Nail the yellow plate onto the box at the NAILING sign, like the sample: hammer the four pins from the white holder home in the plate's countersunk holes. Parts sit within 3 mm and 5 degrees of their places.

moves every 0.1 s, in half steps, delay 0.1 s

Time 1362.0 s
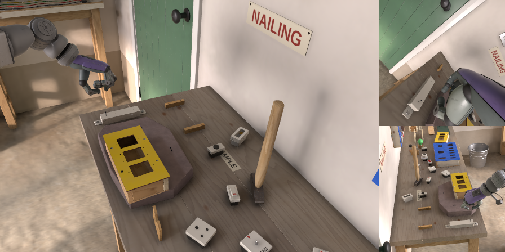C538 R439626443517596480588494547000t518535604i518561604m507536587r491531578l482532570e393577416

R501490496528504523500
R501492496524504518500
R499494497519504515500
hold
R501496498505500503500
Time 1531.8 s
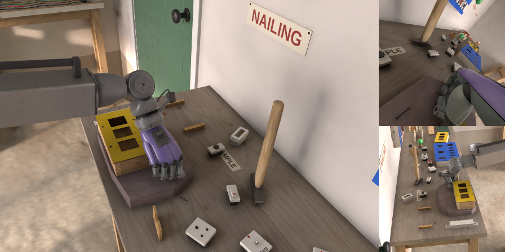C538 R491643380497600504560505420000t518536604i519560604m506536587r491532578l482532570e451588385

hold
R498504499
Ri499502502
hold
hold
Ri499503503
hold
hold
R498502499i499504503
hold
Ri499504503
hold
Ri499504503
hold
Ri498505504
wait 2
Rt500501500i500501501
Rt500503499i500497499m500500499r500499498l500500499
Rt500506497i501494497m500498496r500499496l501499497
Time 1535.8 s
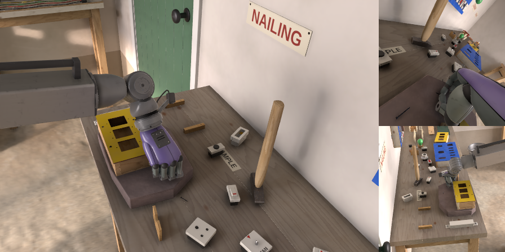C538 R491644380497600504560505420000t517542603i520554603m506536587r492531578l482532571e451588385

R499504497
Rt500499499i500498499l501500500
Rt501502498i501496498m500499497r500499497l501500497
Rt501504497i501494496m500498496r500499496l502499496
Rm500498496r500499496
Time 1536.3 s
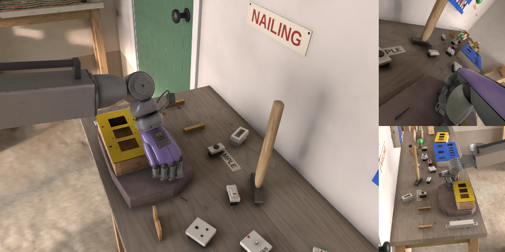C538 R491644380497600504560505420000t518541603i520553602m506535585r492531577l482532569e451588385

Ri501495497m500498496r500499496l502499496
Rm500498496r500499496l501499496
Rm500499496r500499496l501499496
Rm500499496r500499496l501499496
R500504500m500499496r500499496l501500497
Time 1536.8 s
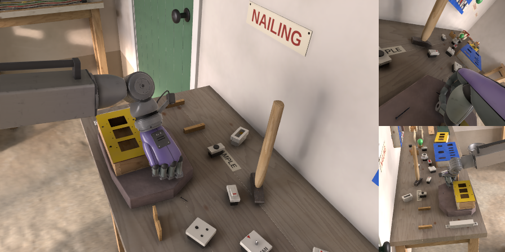C538 R491644380497600504560505420000t518542602i520552602m507533579r492529572l484530562e451588385

Ri501496498m500499496r500499496
Rt500502500i500497499r500500496l500501499
Rt501503499m500501498l500501500
Rt501504499i501496498m500501498
Rm500501498r500500498l500501500
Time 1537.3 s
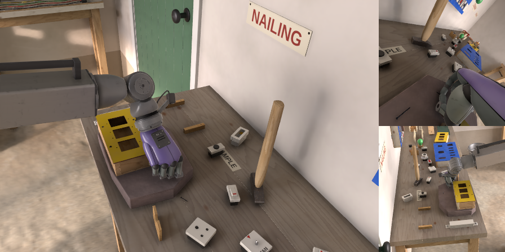C538 R491644380497600505560505420000t517542602i520552602m507532574r492529567l483530559e451589385

Rr500500497
R499502497t501502499i500497498r500501498l500500501
Rm500500501
Rm500500502r499501500l501500502
Ri500498499
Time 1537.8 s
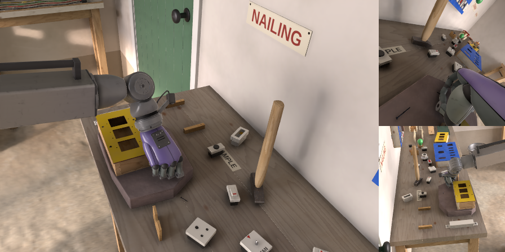C538 R491644380497600505560505420000t517542602i520552601m507533573r492529566l483531559e451589385

R499498497
R499498497499500502500
hold
Rt500502500m500500501r500500501l501500502
Rm500500502
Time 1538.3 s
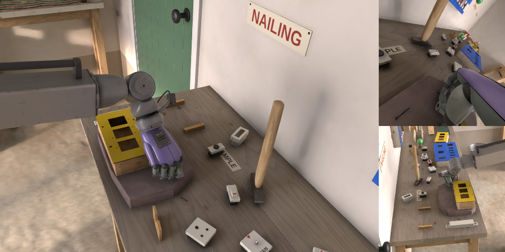C538 R491644380497600504560505420000t518542602i520552602m507533575r492530567l483531560e451588385

Rl501500502
hold
hold
R498496499500502500500
R498492499
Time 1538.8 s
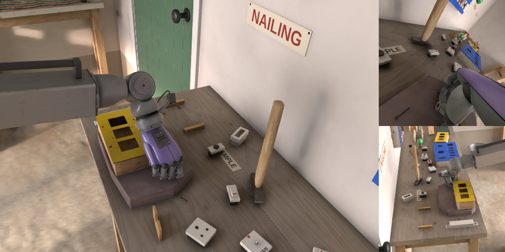C538 R491644380497600504560505420000t518542602i520552602m507533576r492530569l483531561e451588385

R500488500
R501488498
hold
hold
R498498499
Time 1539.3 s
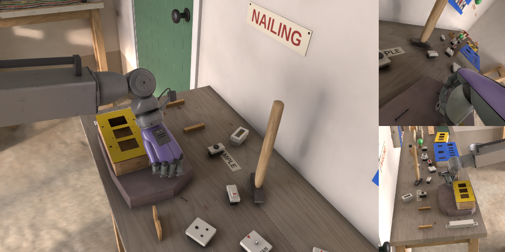C538 R491642380497600504560505420000t518542603i520552602m507533576r492530569l483531561e451587385

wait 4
R499486497t500502499i500497498m500501502r500500501l500501503
R499476497m500501503r500500502
R498470499m500501503l500501504
R498474499t501503499m500501503r499500501
R498482499i501496497
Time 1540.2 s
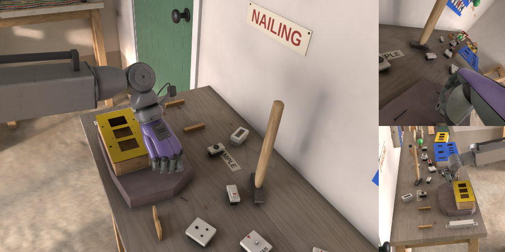C538 R491638380497600504560505420000t518542603i520552602m507534579r492530571l482531564e451584385

Rt501504498m500500501l501500501
hold
Rt501505497i501495496m500500499r500500498l501500500
hold
Rt501506497i501494496m500500498l501500499
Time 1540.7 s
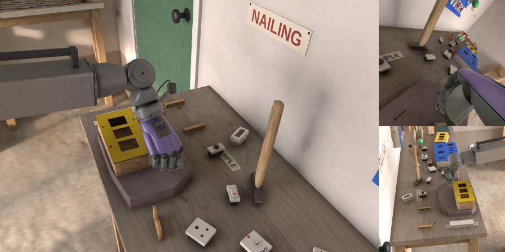C538 R491636380497600504560505420000t518543603i520552602m507534580r491530572l482531564e451582385

Rt501507496i502493495r500500497
Rm499499504
Ri501493495m499503509
Rm499505510
Rm499505509
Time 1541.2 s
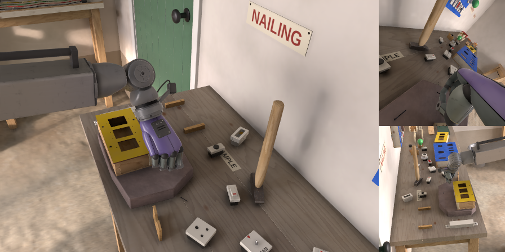C538 R491636380497600504560505420000t518543603i520552602m506535585r492530570l482531563e451582385

Rm499506509
Rm500507509
Rm500507509
Rm500508508
Rm499508508
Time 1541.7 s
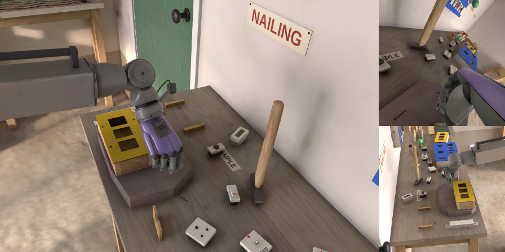C538 R491636380497600504560505420000t518543603i520552602m506543597r492530570l482531563e451582385

hold
hold
Rm500494500
Rm500504505
Rm500505505
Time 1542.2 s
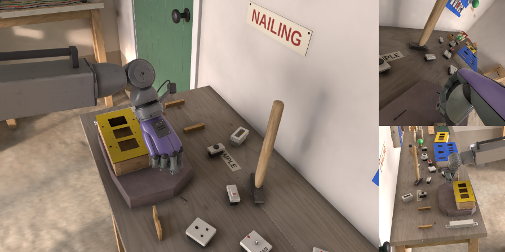C538 R491636380497600504560505420000t518543603i520552602m505547604r492530570l482531563e451582385

Rm500508506
Rm500505505
hold
Rm500502504
hold
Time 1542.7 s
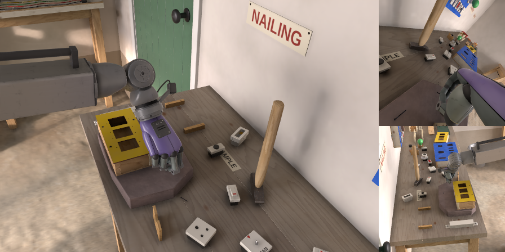C538 R491636380497600504560505420000t518543603i520552602m505556612r492530570l482531563e451582385

hold
Rm500502503
Rm500504503
Rm500504503
Rm500504503
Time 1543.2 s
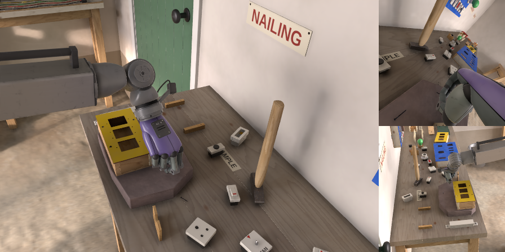C538 R491636380497600504560505420000t518543603i520552603m504560616r492530570l482531563e451582385

Rm500503503
hold
Rm500503503
hold
hold
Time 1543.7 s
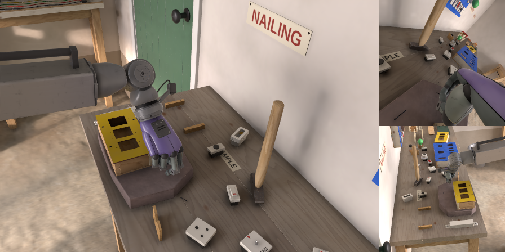C538 R491636380497600504560505420000t518543603i520552603m504565621r492530570l482531563e451582385

R499484497
R499468497m500502501
R498446499500498500500
R498434499500494500500m500501501
R498434499498482499500
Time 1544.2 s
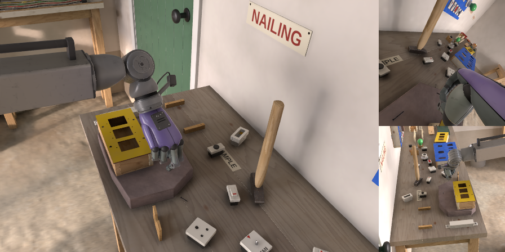C538 R491629380497600504560505421002t518543602i520552603m504568623r492530570l482531563e451578385

R500448500499472497500
R499470502499476497500
hold
hold
hold
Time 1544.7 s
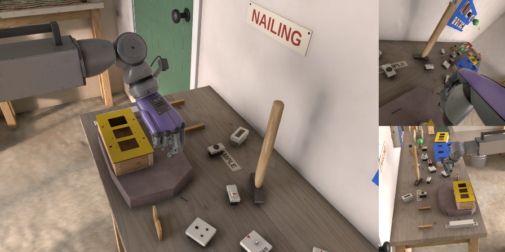C538 R491621380497600503571504430002t517544603i520553603m504568623r492530570l482531563e448569383

R498494499500492500500
R498490499500482500500
R498484499499472497500
R500482500499468497500
R498486499499476497500
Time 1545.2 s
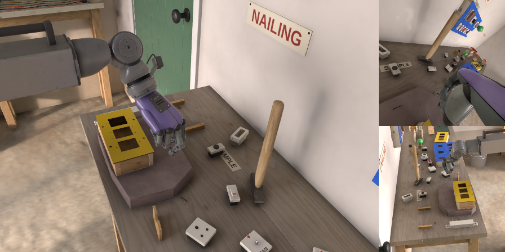C538 R491619381498600502580503441001t517544602i520552603m504568623r492530570l482531563e446568381

hold
hold
hold
hold
R498498499494494498500
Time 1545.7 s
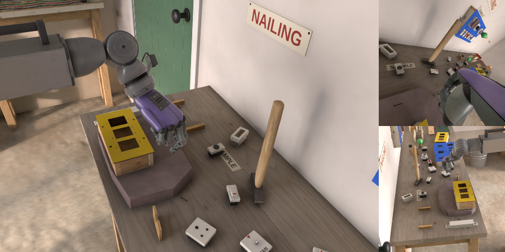C538 R491618381498600501585502447001t517544602i520552603m504568623r492530570l482531563e444567379

R497498501488488497500
R497500505479480496500
R498500503479480496500
R499498502486488496500
R498498499
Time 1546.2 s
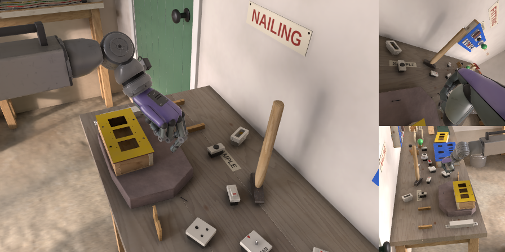C538 R491618381502599488591494458001t517544602i520552603m504568623r492530570l482531563e442569382

hold
hold
hold
R498498499494494498500
R497498501488488497500
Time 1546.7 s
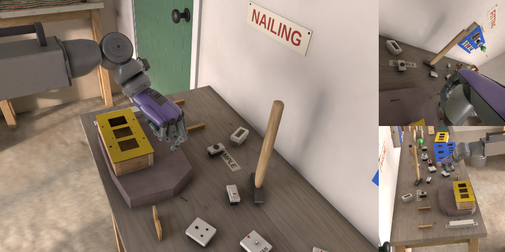C538 R491618381503599487591492459001t517544602i520552603m504568623r492530570l482531563e441569383

R496500502479482496500
R495500504474476495500
R495502504471474493500
R495502504471474493500
R495502504471474493500
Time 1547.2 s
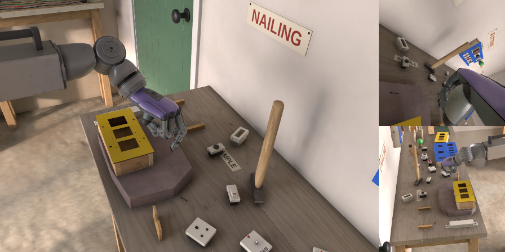C538 R490618382511594469596482478001t517544602i520552603m504568623r492530570l482531563e437573385

R495502504473474494500
R495502504471472493500
R496502502472472491500
R493502503472474491500
R493504503471474493500
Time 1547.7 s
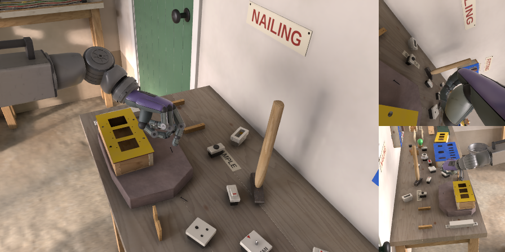C538 R490619382526583451596474506001t517544602i520552603m504568623r492530570l482531563e430579387

R495502504473474494500
R494504501473474494500
R496504499473474494500
R494504501471474493500
R494504501471474493500
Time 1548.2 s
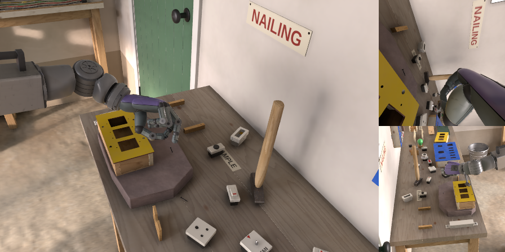C538 R489619383542568440590474534001t517544603i520553603m504568623r492530570l482531563e424585386

R494502501472474491500
R496502499471474493500
R494504498473474494500
R494504498473474494500
R494504498471472493500
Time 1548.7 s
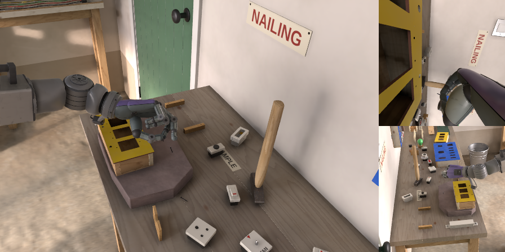C538 R489620383559549436579481559001t517544603i520553603m504568623r492530570l482531563e419591383

R496504499471472493500
R496504499471474493500
R496504499473474494500
R495504497473474494500
R495502497477478495500
